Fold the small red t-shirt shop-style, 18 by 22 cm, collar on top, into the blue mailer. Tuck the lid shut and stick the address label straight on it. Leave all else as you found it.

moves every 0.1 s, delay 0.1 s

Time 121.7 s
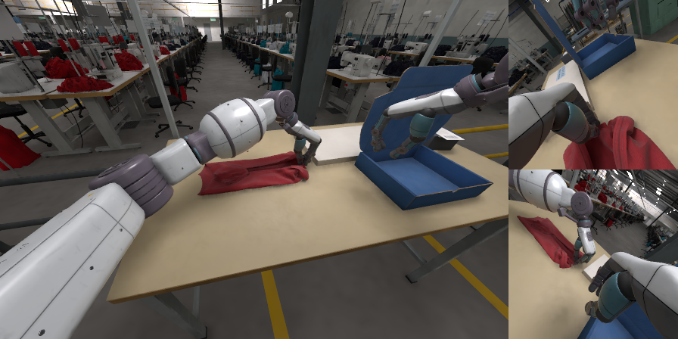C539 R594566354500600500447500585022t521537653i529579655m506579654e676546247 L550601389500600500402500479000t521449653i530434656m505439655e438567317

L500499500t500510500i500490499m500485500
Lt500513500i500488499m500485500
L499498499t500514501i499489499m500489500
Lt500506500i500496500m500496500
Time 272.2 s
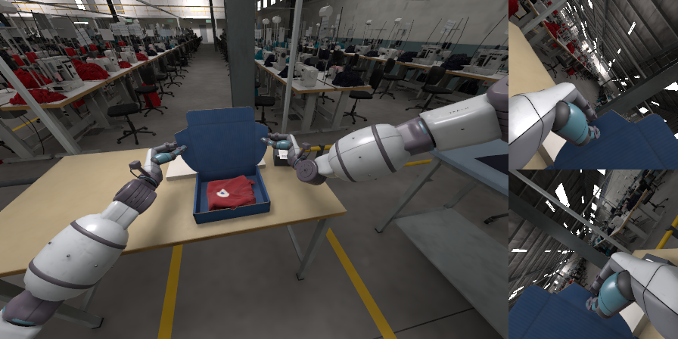C539 R513593415409500542542501591000t521544653i529564655m505564655e623524325 L428592398565501576576500435001t521452653i530431655m505432655e371623237

hold
Rt499511496i500490496 Lt500491497m501506496
R498500499500503500500t500517494i500486494m501494497 L501501500500498500500t501485495i500510496m501508496
R498500498500505500500t500518494i500485494m501493497 L502501499500495500500t501483494i500511495m501508495
R498500498501506500500t500518494 L502501499500494500500t501483494i500512495m501509495
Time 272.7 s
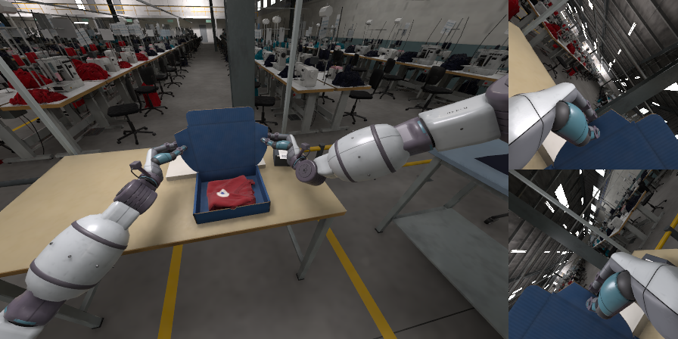C539 R513593415410500544544501590000t521545653i530564655m506564655e623524325 L428592398564501577577501436000t521452653i530432655m506432654e372623237

R498501498501507500500 L502501499500494500500
R497500498500507500500 L502501499500494500500
R497500497500507500500 L502501499500494499500e514512502
R497500497501507500500 L502501499500493499500
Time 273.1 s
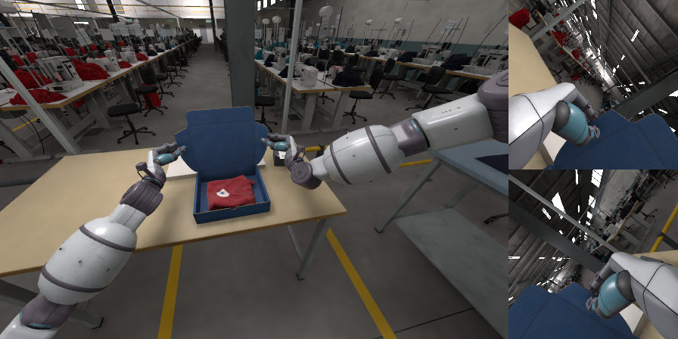C539 R512593414414500552552500586000t522545653i532564655m506563655e621524327 L428592397557500582582500443000t522451653i531432654m506431654e377628237

R497501497501507500500 L503502499500493500500
R497500498500507500500 L503502499500493500500
R497500498500507500500 L503502499500493500500
R497500498500507500500 L503502499500493500500
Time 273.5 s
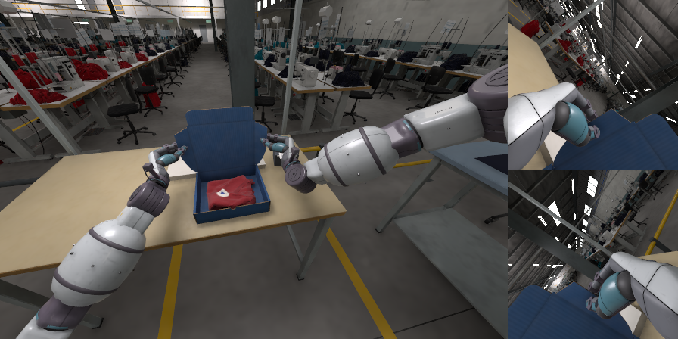C539 R512593413420500559559500580000t522545653i532564655m506563655e618524329 L429592397550500587587500450000t522451653i531432654m506431654e383633238

R497500498500507500500e495508505 L504502499500493500500e517510504
R497500499501507500500e496513504 L504502499500493500500
R498501499501507500500e496515504 L504502499500493500500
R498501498500507500500 L504502500500493500500
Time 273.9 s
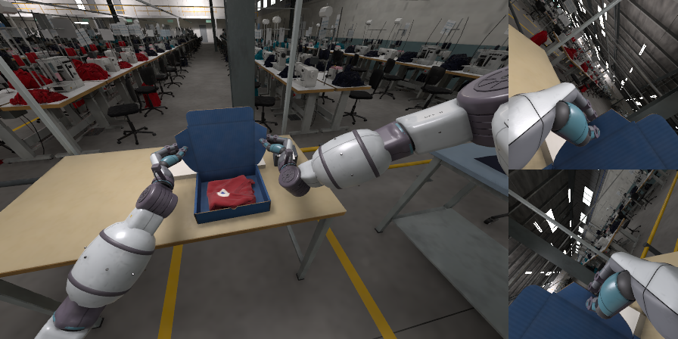C539 R511593413425500567566500575000t522545653i532564655m506563655e616528330 L429593396542500591591500458000t522451653i531432654m506431654e389637239

R497501497500507500500 L504502499500492500500
R496501497500507500500e496515504 L504502499499492499500
R497501498500507500500e504530500 L504502499499493499500
R498501498500507501500e510536497 L504502499500493500500
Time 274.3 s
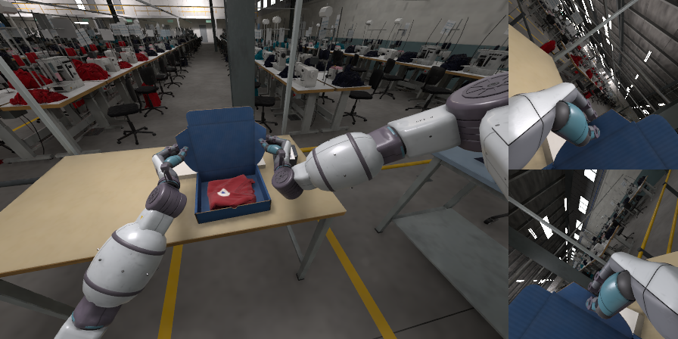C539 R511593412432501573573500568000t522545653i532564655m506564655e614531332 L430592395533500594594500467000t522451653i531432654m506431654e396641240

R498501498501507500500e508536497 L504502499500493500500
R498501497501507500500e506535497 L504502499500493500500
R498501498501506500500t501517494i497485494m501493496e502531498 L504502500500493500500
R498501498501506500500e498524500 L505502500500493500500
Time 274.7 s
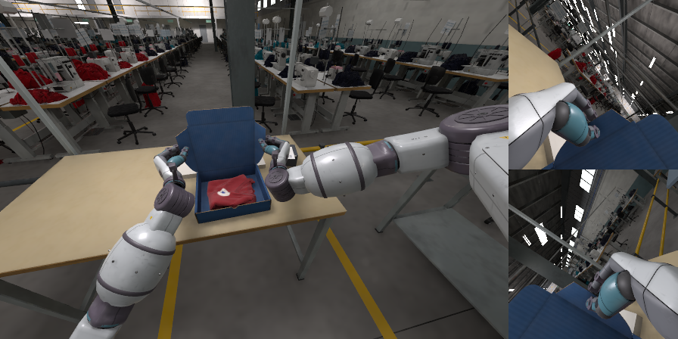C539 R510593411439500579579500561000t522545653i532564655m506564655e618545330 L431592394525500597597500475000t522451653i531432654m506431654e402644242

R499501498501506500500e496518501 L505502500500494500500
L505502500500494500500m500511495
L504502500500494499500
hold
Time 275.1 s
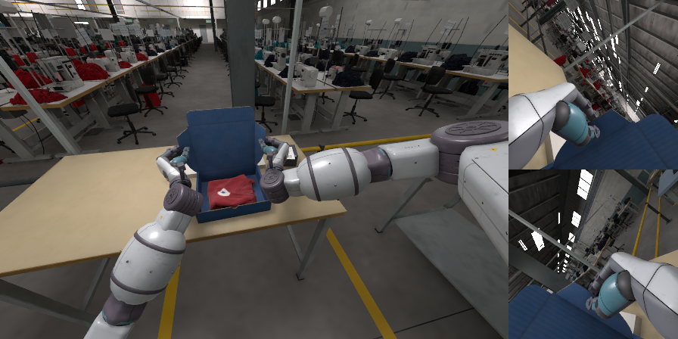C539 R510593410444500583583499556000t521545653i530564655m507563655e617553330 L432592394517500599599500483000t522451653i531432654m505431654e409647243

L502502501499498500500
hold
L501502502500499500500
hold
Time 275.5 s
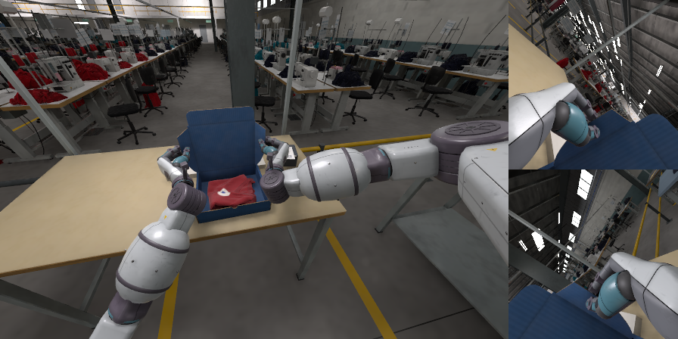C539 R510593410443499582582499557000t522545653i530563655m507563655e617553330 L432592393514500599599500486000t522451653i531432654m505432654e412647244

hold
R500501500500498500500
R500502500500496500500e503491499 L502503501
R500502500499495500500e504486499
